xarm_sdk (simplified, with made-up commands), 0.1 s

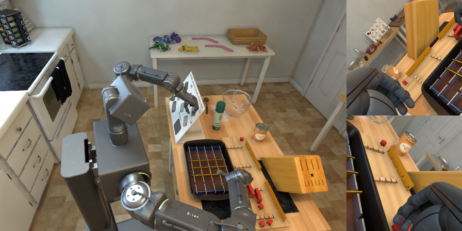R 549 -143 1007, 9 6 -99, 89 44 11, 6, tips 12 29 104, 20 49 105, 6 48 105, -9 33 55, -18 33 50. L 442 227 1173, 5 -3 -100, -90 43 -6, 9, tips 13 -29 104, 20 -50 106, 5 -50 105, -8 -33 55, -18 -33 50. Base. Camera 41 -575 1894, 27 72 -64, 94 -33 3
right.set_servo_cartesian([548.8, -143.0, 1007.1, 173.7, -0.5, 116.4])
right.set_gripper_position(68)
right.move_thumb(12.3, 29.4, 104.3)
right.move_index(20.2, 48.6, 105.4)
right.move_middle(5.5, 48.4, 105.2)
right.move_ring(-8.5, 33.5, 55.3)
right.move_little(-18.2, 32.5, 50.2)
left.set_servo_cartesian([442.3, 226.9, 1173.1, -176.4, -0.4, -115.3])
left.set_gripper_position(94)
left.move_thumb(13.0, -28.6, 103.9)
left.move_index(19.6, -50.3, 105.5)
left.move_middle(5.2, -50.0, 105.3)
left.move_ring(-8.0, -33.4, 55.0)
left.move_little(-18.0, -33.0, 50.0)
base.move(0.0, 0.0, 0.0)

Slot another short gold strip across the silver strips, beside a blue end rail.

right.set_servo_cartesian([589.8, -177.3, 1006.9, 173.4, 0.1, 104.9])
right.set_gripper_position(66)
right.move_thumb(12.2, 29.6, 103.4)
right.move_index(20.2, 48.7, 105.4)
right.move_middle(5.0, 48.9, 105.3)
right.move_ring(-8.5, 33.4, 55.3)
right.move_little(-18.0, 33.0, 49.8)
left.set_servo_cartesian([442.4, 227.3, 1172.8, -176.4, -0.4, -115.3])
left.set_gripper_position(96)
left.move_thumb(13.2, -27.9, 103.9)
left.move_middle(5.3, -50.4, 105.3)
left.move_ring(-8.0, -33.6, 55.1)
left.move_little(-17.8, -33.1, 49.3)
base.move(0.1, -0.1, 0.0)
